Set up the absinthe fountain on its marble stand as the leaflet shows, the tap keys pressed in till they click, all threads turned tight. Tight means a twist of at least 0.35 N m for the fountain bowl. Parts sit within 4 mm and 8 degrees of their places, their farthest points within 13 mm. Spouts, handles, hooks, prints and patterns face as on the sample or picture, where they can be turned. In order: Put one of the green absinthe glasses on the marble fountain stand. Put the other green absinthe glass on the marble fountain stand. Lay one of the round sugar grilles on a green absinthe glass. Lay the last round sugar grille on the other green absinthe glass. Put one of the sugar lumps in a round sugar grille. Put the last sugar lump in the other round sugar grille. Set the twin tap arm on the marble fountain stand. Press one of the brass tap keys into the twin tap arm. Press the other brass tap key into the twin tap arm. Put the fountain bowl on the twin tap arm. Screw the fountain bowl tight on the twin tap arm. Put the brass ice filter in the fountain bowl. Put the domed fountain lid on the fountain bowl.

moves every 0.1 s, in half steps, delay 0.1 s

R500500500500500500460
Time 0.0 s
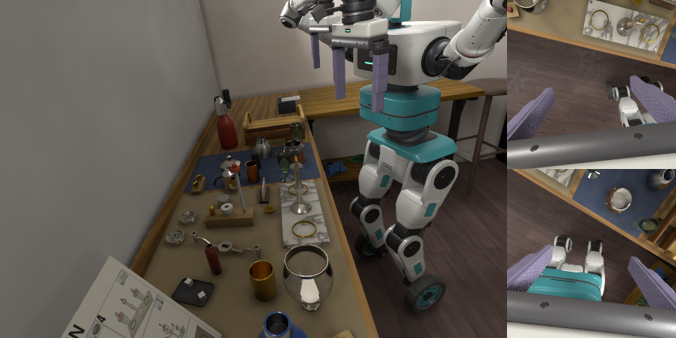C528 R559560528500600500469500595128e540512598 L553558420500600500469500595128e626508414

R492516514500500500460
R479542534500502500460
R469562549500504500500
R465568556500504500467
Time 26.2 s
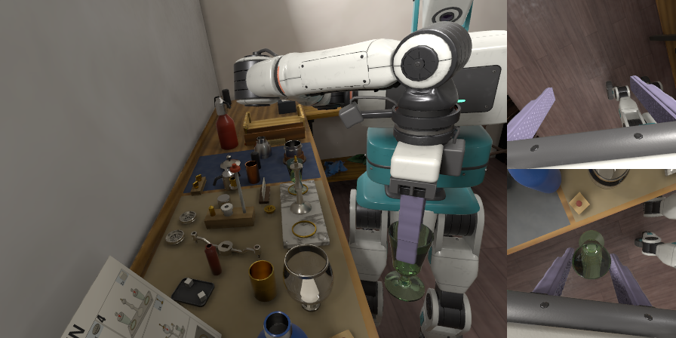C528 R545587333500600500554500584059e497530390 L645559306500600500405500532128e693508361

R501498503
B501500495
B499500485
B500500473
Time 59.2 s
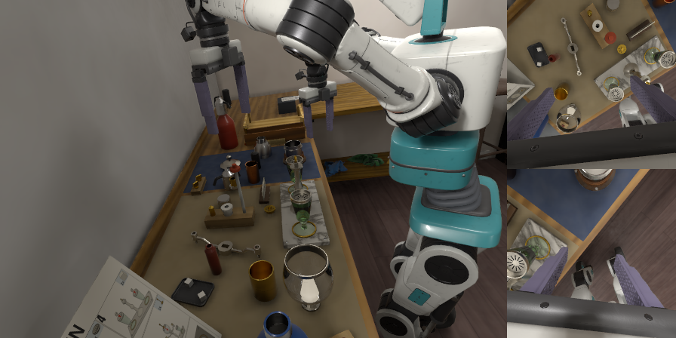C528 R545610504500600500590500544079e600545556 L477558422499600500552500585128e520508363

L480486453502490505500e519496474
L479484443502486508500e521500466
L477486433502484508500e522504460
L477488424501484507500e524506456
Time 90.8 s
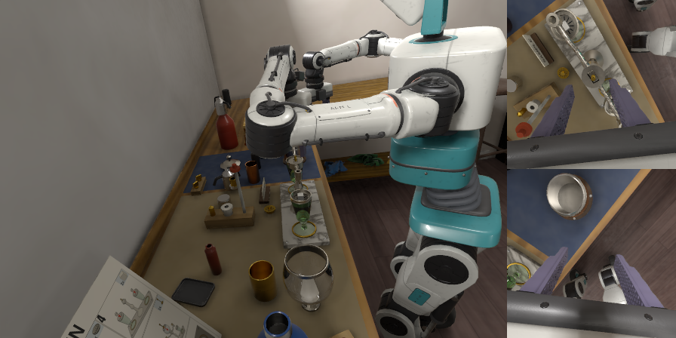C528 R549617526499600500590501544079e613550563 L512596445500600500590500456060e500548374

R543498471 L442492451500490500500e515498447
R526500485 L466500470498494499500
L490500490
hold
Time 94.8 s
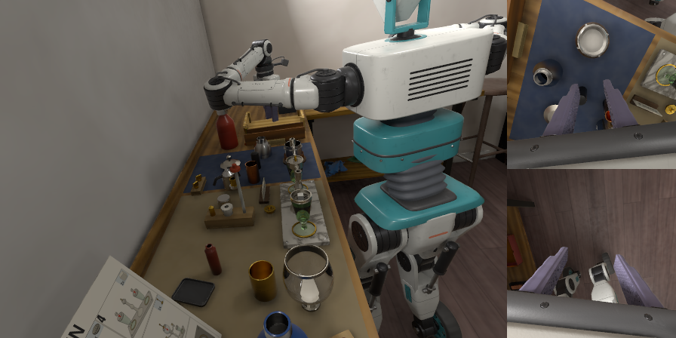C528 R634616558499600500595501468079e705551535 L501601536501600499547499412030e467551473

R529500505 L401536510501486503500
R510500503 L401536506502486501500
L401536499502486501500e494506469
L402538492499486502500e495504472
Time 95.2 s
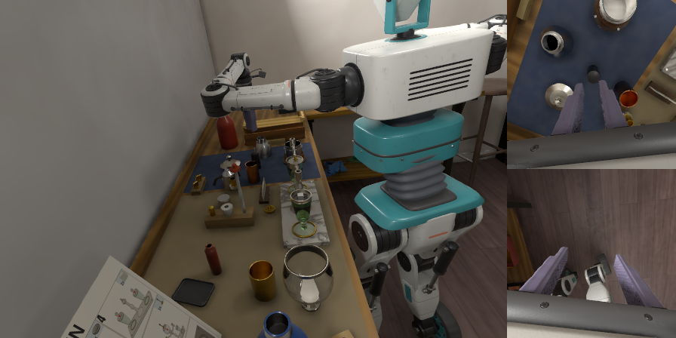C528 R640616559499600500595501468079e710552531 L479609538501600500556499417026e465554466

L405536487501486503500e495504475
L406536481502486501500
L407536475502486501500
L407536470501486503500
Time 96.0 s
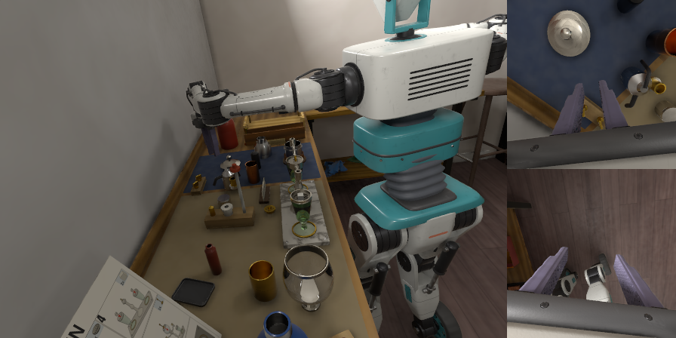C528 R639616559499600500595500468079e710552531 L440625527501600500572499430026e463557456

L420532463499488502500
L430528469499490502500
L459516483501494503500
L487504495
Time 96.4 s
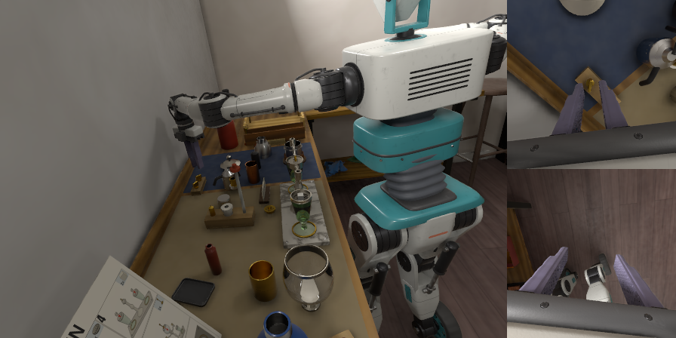C528 R639616559500600500595500468079e710552531 L421633518501600500578499438026e464559457

hold
hold
L500500500500484500500
L500500500500468500500
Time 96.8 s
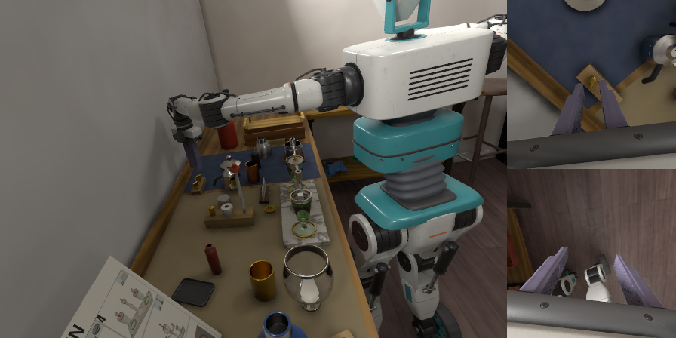C528 R639616559500600500595500468079e710552531 L420633518500600500579500439026e464560457

L500500500500462500500e498496504
L502500501500462500500
L502500501500464500500
L501500498500464500500
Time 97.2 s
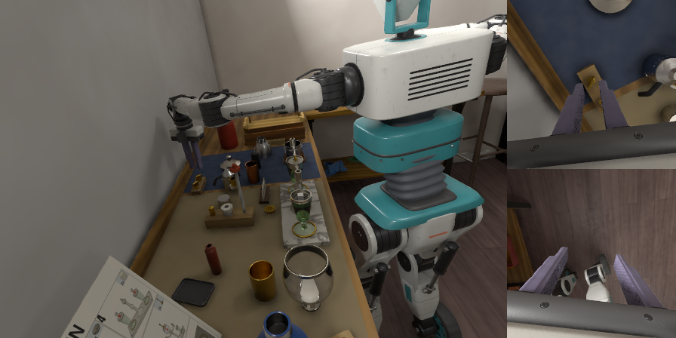C528 R639616559500600500595500468079e710552531 L420633518500600500593500464026e464559457

L498500499500464500500
L498500499500464500500
L500500500500464500500
L500500500500464500500
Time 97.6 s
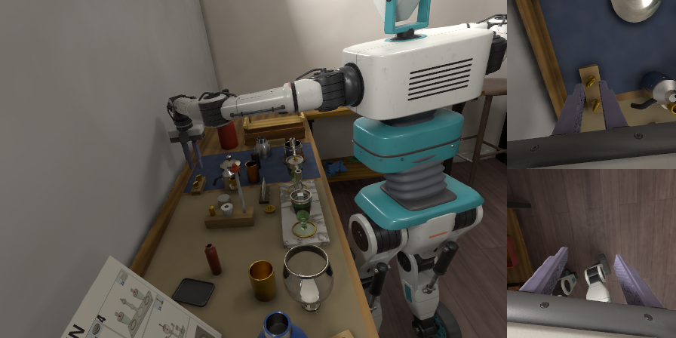C528 R639616559500600500595500468079e710552531 L420633518500600500600500492026e464559457

L500500500500464500500
L500500500500464500500
L501500498500464500500
L501500498500462500500
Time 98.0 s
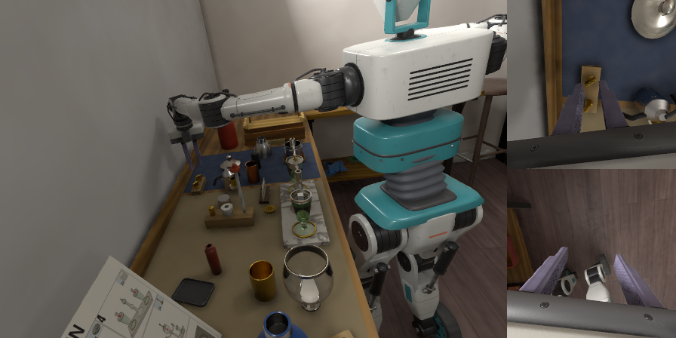C528 R639616559500600500595500468079e710552531 L420633518500600500598500520026e464559457

L500500500500462500500
L500500500500464500500e497494505
L500500500501464498500
L500500500501464498500
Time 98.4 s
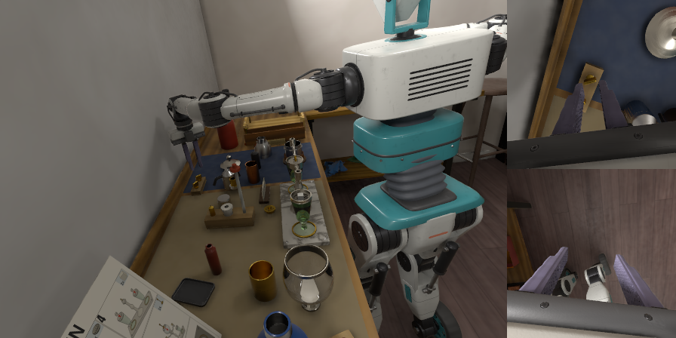C528 R639616559500600500595500468079e710552531 L420633518500600500588500547026e464559457

L498502499500464500500
L500500500500464500500
L500500500500464500500
L500500500500464500500
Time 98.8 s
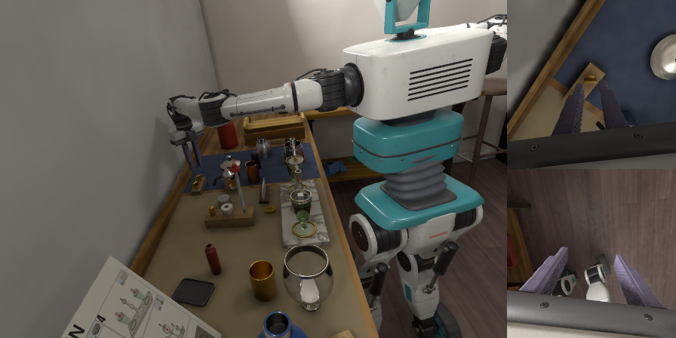C528 R639616559500600500595500468079e710552531 L420633518500600500571500570026e464559457

L500500500500464500500
L500500500500464500500
L500500500500464500500
L500500500500464500500
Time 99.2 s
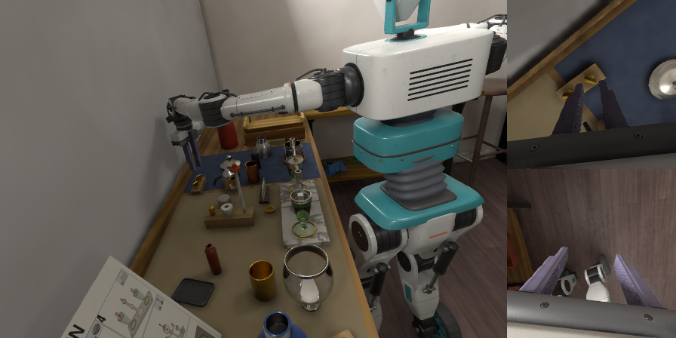C528 R639616559500600500595500468079e710552531 L420633518500600500552500585026e464559457

L500500500500464500500
L500500500500464500500
L500500500500464500500
L500500500500464500500
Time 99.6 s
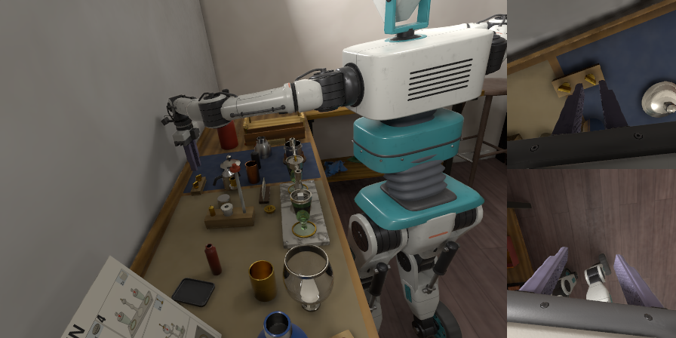C528 R639616559500600500595500468079e710552531 L420633518500600500523500597026e464559457

L500500500500464500500
L500500500500464500500
L500500500500464500500e498494504
L500500500500464500500
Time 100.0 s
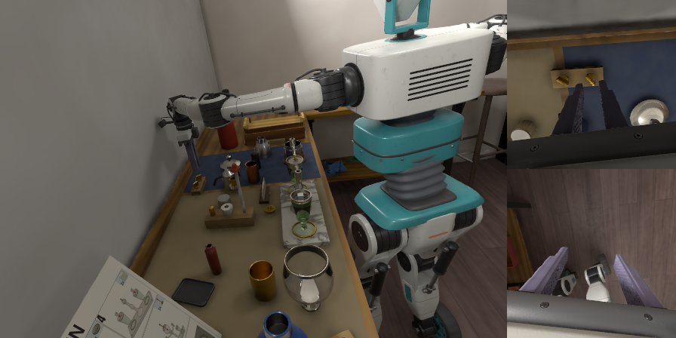C528 R639616559500600500595500468079e710552531 L420633518500600500494500600026e464560457

L500500500500462500500
L500500500500462500500
L500500500500464500500
L500500500500464500500
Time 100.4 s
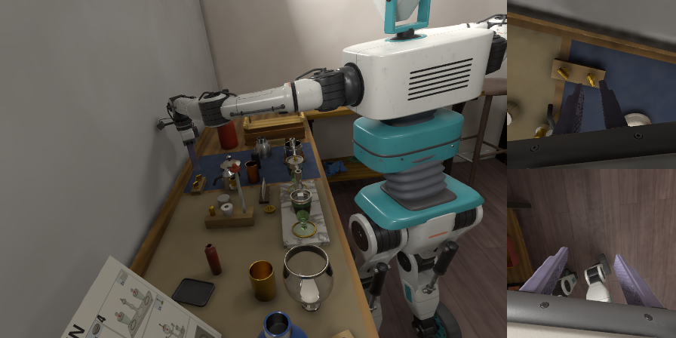C528 R639616559500600500595500468079e710552531 L420633518500600500466500594026e464559457

L500500500500464500500
L500500500500466500500
L500500500500480500500
hold
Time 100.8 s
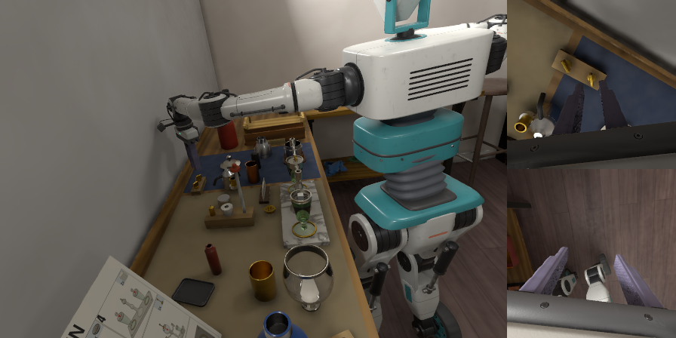C528 R639616559500600500595500468079e710552531 L420633518500600500443500582026e464559457

hold
L498520499500502500500
L497542496500504500500
L498550499
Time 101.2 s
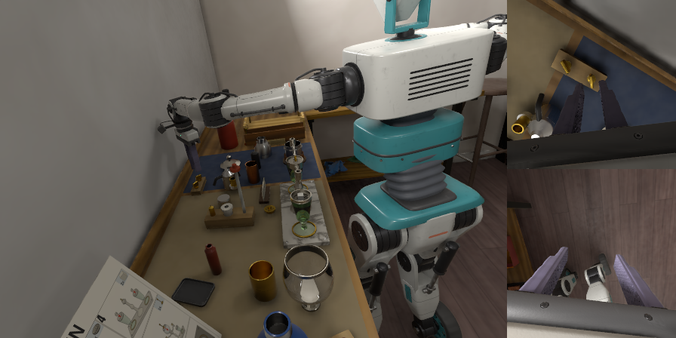C528 R640616559500600500595500468079e710552531 L420636518500600500443500582026e464560457

L498548499500502500491
L498538499
L500526500
L500514500
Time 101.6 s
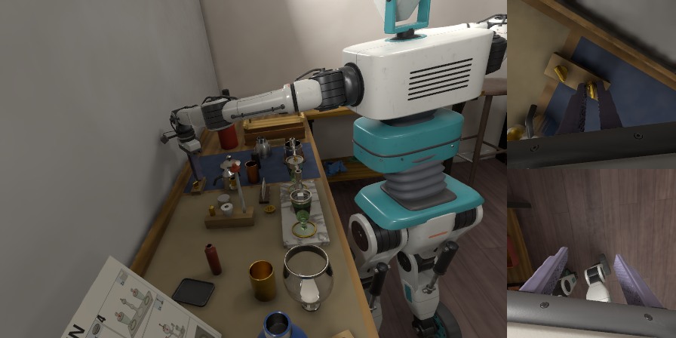C528 R639616559500600500595500468079e710552531 L419645517500600500444500583017e464563459

hold
hold
L500500500500500500483
hold
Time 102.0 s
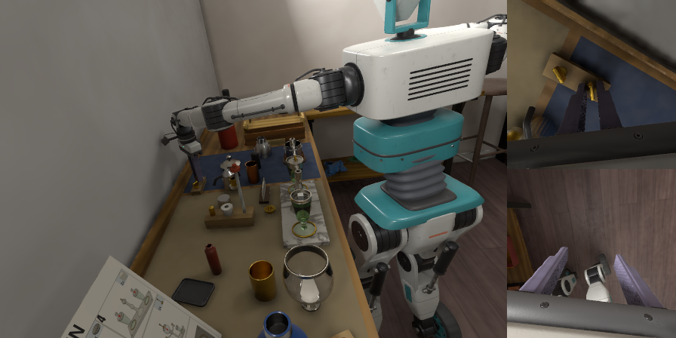C528 R640616559500600500595500468079e710552531 L419646518500600500444500583009e464563459

hold
hold
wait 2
L505474503500502500500
L514444508500504500500
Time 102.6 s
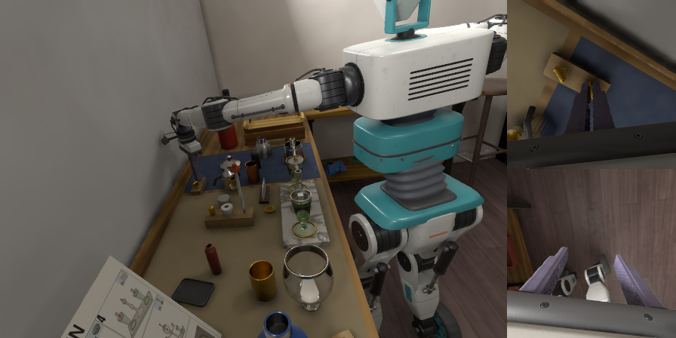C528 R639616559500600500595500468079e710552531 L420645517500600500444500583006e464563459

L541436520500508500500
L568446530500512500500e496478482
R500500500 L582458537500516500500e498482492
L588464539499516497500
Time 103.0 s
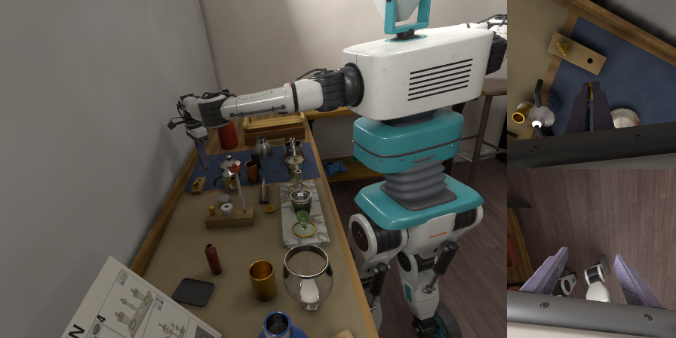C528 R639616559500600500595500468079e710552531 L431633523499600500450499587006e463559455

L590468540499516497500
L590468540501518498500
L592468536501518498500
L592468532499516497500
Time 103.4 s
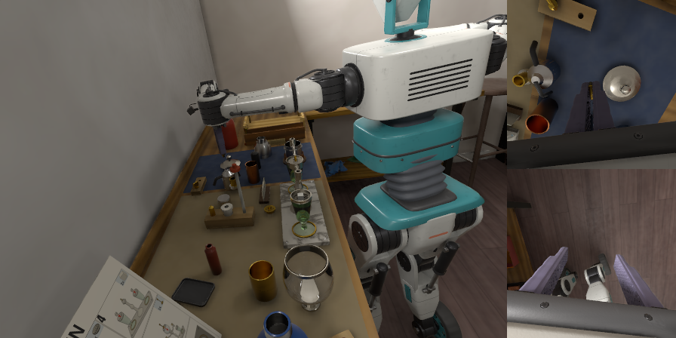C528 R639616559500600500595500468079e710552531 L451625531499600501463499593006e463558456

L593470525498516499500
L594468519500518500500e501488523
L595468513501518498500
L595468508499516497500
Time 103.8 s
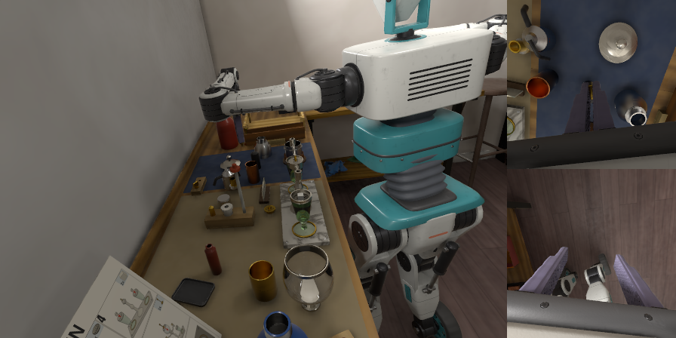C528 R639616559500600500595500468079e710552531 L469619536499600500474500596006e464556461

L597468502498516499500
L598468499500518500500
L598468491501518498500
L595468488499516497500
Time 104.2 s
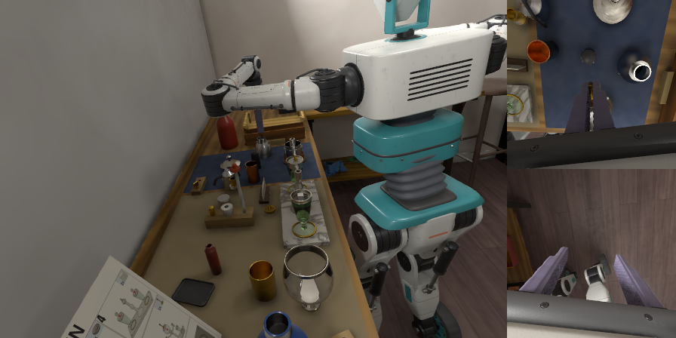C528 R639616559500600500595500468079e710552531 L493611537499600501488499599006e465555467

L595470488498516499500e513482539
L595470488498516499500
L588472488499516497500
L575476491499514497500
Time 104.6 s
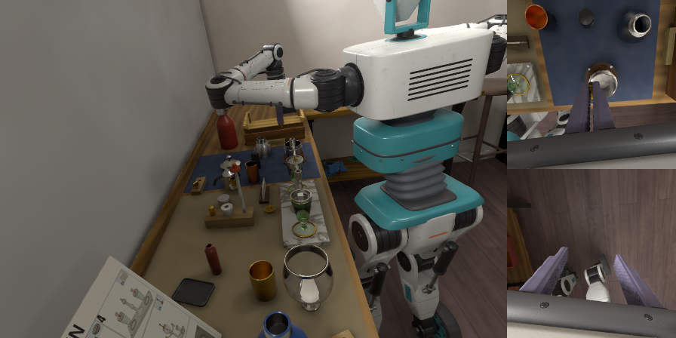C528 R640616559500600500595500468079e710552531 L515604534499600500501500600006e468551475

L544486494
L514496499500502500500
hold
hold
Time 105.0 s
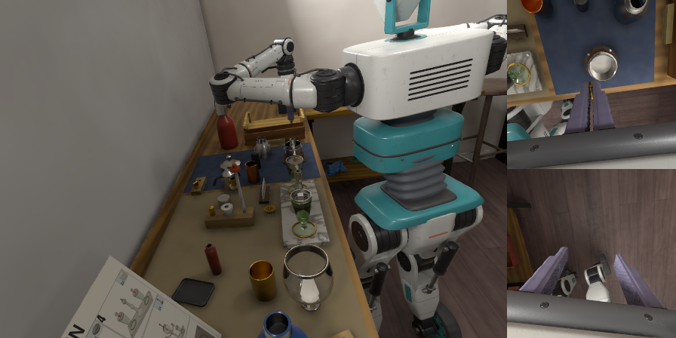C528 R639616559500600500595500468079e710552531 L523601533500600500506500600006e471550481

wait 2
B500500502
B500500505
B500500511
B500500517
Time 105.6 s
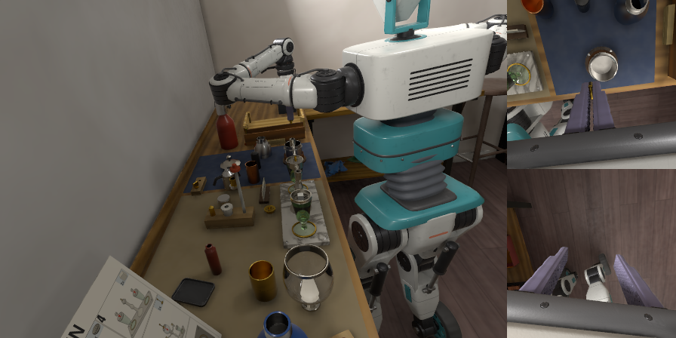C528 R639616559500600500595500469079e709552532 L522602532500600500505500600006e470550480

B500500522
L498500499 B500500528
B500500533
R498500499 B500500538
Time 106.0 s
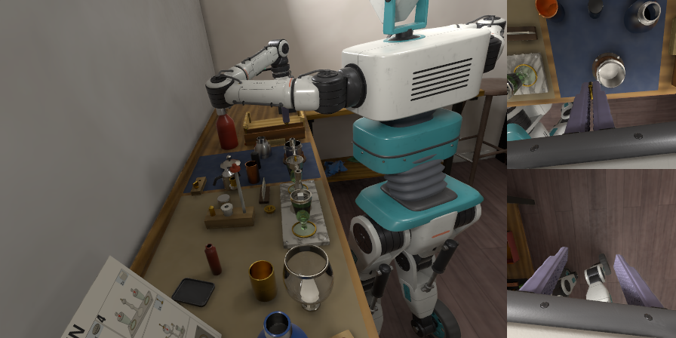C528 R631616561500600500597500475079e703552539 L516602527500600500498500600006e469550471

B500500543
B500500548
R499500502 B500500553
L499500497 B500500557
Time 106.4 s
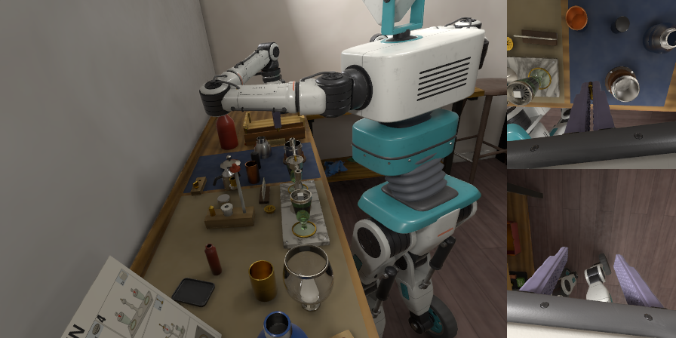C528 R616616564500600500599500488079e690552552 L507602515500600500485500599006e467550453

B500500561
B500500565
B500500568
R498500499 B500500571
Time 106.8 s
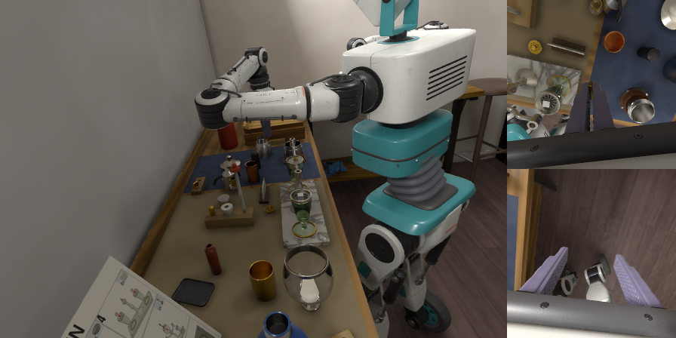C528 R594616565500600500600500507079e669552567 L496602495500600500467500594006e468550427

B500500574
B500500577
B500500579
B500500581
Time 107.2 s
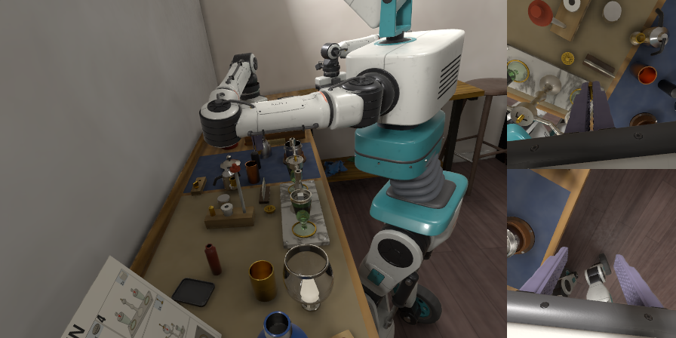C528 R567616559500600500595500530079e640552579 L488602470500600500446500584006e476550397

B500500582
B500500582
B500500583
B500500584
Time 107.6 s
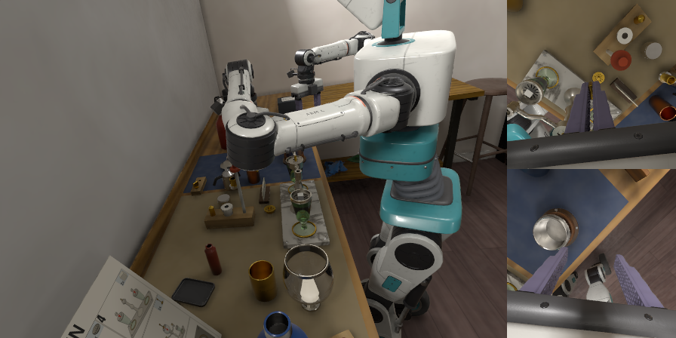C528 R540616547500600500585500553079e606552584 L486602440500600500426500568006e494550367

B500500583
B500500582
B500500581
B500500580
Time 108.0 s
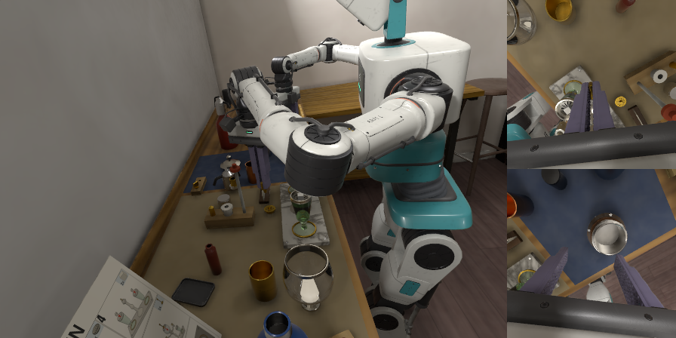C528 R517616528500600500568500573079e571552580 L492602410500600500412500547006e518550342

B500500579
B500500577
B500500574
B500500570
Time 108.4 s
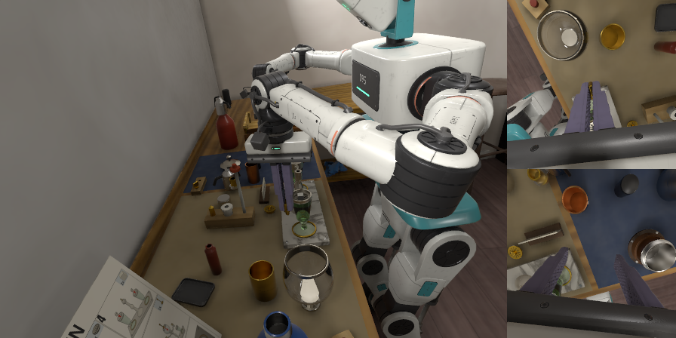C528 R500616504500600500548500587079e539552569 L505602385500600500403500523006e547550324

B500500567
B500500564
B500500561
B500500556
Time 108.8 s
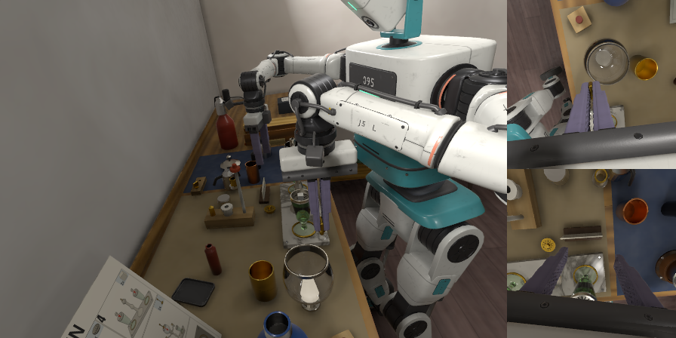C528 R490616481500600500529500596079e515552553 L520602366500600500400500502006e574550315

B500500552
R501500503 B500500547
B500500542
B500500537
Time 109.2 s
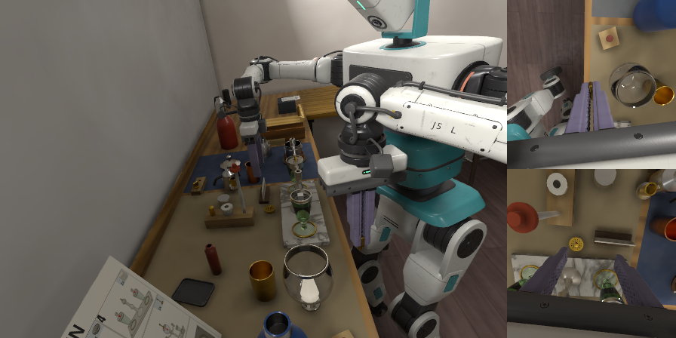C528 R486616463500600500513500599079e499552537 L535602353500600500401500486006e596550313

L497498501 B500500533
B500500527
B500500521
B500500516
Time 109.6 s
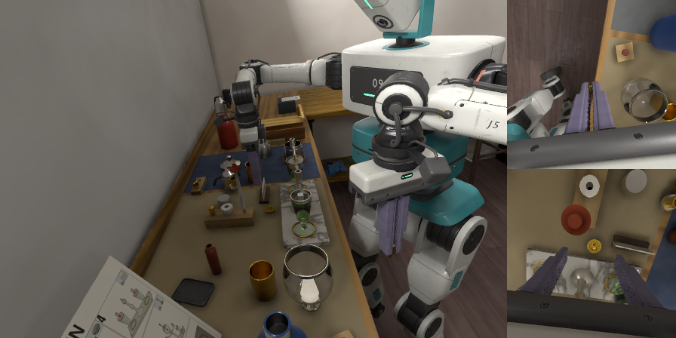C528 R486616451500600500502500600079e491552526 L545601347500600500403500476006e610550313

R499500502 L499500502 B500500510
B500500504
hold
hold
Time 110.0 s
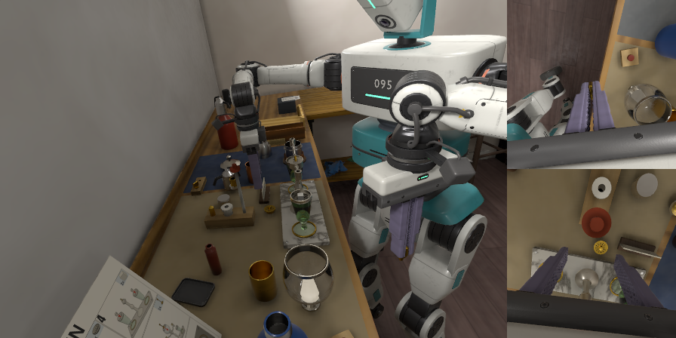C528 R485616447500600500499500600079e488552522 L548601345500600500404500473006e614550313

hold
R500468500501514498460
R502434501499528497460
R503418499499534497460
